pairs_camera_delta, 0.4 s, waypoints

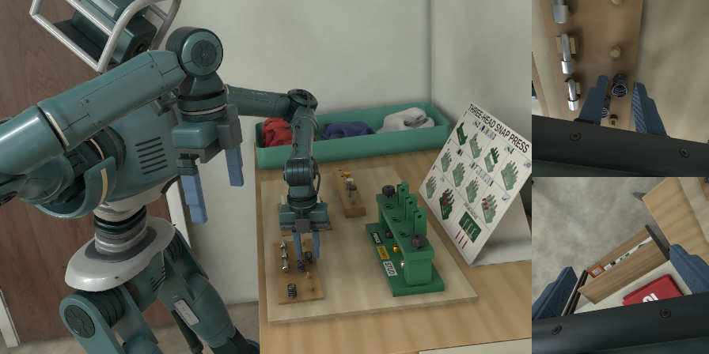R -69 26 800, 12 91 39, 38 -40 83, 110. L 101 180 1314, 12 91 39, 98 -5 -18, 30. Base. Camera 735, -12 -91 -39

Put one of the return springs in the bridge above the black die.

R: position x=+0 y=+0 z=+0 | L: position x=+0 y=+0 z=+0 grip=-30 | base forward=+0 left=+1 turn_left=+0.0
